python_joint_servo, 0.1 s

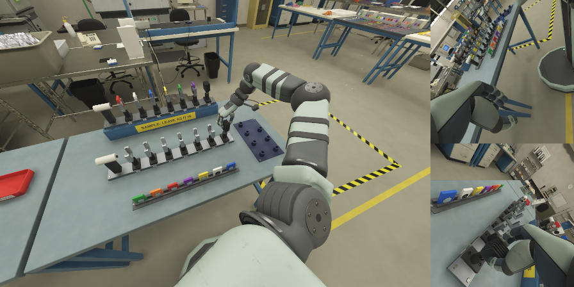R joints 126 65 46 71 65 -50 -149, 468 -428 120, 1 -1 -100, 32 95 0, 24, tips 14 21 104, 20 57 105, 5 57 105, -8 36 46. L joints 157 26 -90 115 -65 -47 -100, 197 481 159, -8 9 -99, -61 79 12, 30, tips 13 -18 104, 17 -60 105, 3 -60 105, -11 -61 103. Torso joints 713. Base. Head -41 50. Camera 111 -51 601, 48 -42 -77, -66 -75 0
right.servo_j([2.202, 1.135, 0.801, 1.235, 1.137, -0.877, -2.604])
right.gripper.move(0.024)
right.move_thumb(0.014, 0.021, 0.104)
right.move_index(0.020, 0.057, 0.105)
right.move_middle(0.005, 0.057, 0.105)
right.move_ring(-0.008, 0.036, 0.046)
left.servo_j([2.742, 0.459, -1.564, 2.010, -1.133, -0.825, -1.746])
left.gripper.move(0.030)
left.move_thumb(0.013, -0.018, 0.104)
left.move_index(0.017, -0.060, 0.105)
left.move_middle(0.003, -0.060, 0.105)
left.move_ring(-0.011, -0.061, 0.103)
torso.move(0.713)
base.move(0.000, 0.000, 0.000)
head.move(-0.715, 0.880)

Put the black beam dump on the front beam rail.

right.servo_j([2.193, 1.140, 0.804, 1.243, 1.124, -0.870, -2.598])
right.gripper.move(0.023)
right.move_thumb(0.014, 0.020, 0.104)
right.move_index(0.020, 0.058, 0.105)
right.move_middle(0.005, 0.058, 0.105)
left.gripper.move(0.029)
left.move_thumb(0.012, -0.018, 0.104)
left.move_middle(0.003, -0.061, 0.106)
left.move_ring(-0.011, -0.061, 0.102)
